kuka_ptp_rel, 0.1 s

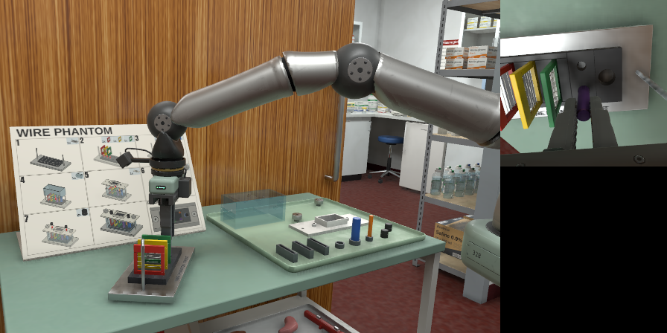R joints 16 65 1 48 -1 67 -2, 718 -195 941, 0 0 -100, -24 -97 0, 13. Torso joints 590. Base. Camera 739 643 1242, -21 -96 -19, -98 21 4

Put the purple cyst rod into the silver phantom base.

PTP_REL {A1 0.00, A2 0.00, A3 0.00, A4 0.08, A5 0.00, A6 -0.10, A7 0.00}
GRIP(0.0)
